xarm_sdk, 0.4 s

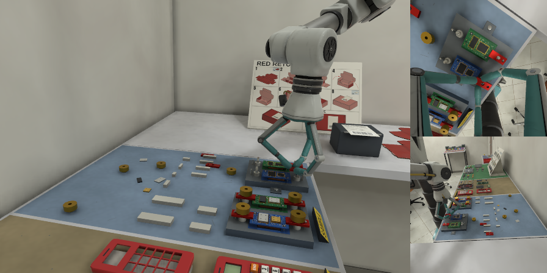R 236 -297 16, 4 0 -100, -100 0 -4, 13, tips 0 -10 164, 13 6 167, -13 6 167. Base. Camera 308 315 298, 21 -93 -30, -97 -22 2
arm.set_servo_cartesian([236.4, -297.5, 16.0, -177.9, 0.2, -90.2])
arm.set_gripper_position(65)
arm.move_thumb(0.0, -10.3, 163.6)
arm.move_index(13.0, 5.7, 166.7)
arm.move_middle(-13.4, 6.0, 166.6)
base.move(0.0, 0.0, 0.0)

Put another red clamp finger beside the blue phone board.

arm.set_servo_cartesian([236.4, -297.5, 11.4, -177.8, 0.3, -90.2])
arm.set_gripper_position(0)
arm.move_thumb(0.0, -8.5, 163.2)
arm.move_index(2.1, 4.5, 161.7)
arm.move_middle(-3.3, 3.8, 161.6)
